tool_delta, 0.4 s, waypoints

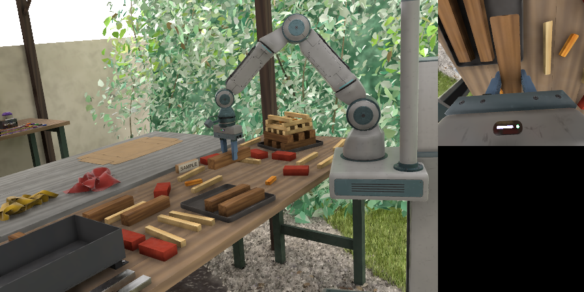R 2 442 1634, 0 100 1, -71 0 71, 40. Base. Camera 585, -2 24 97, 100 9 0

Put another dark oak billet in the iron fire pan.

R540492514500500500490 B500500500
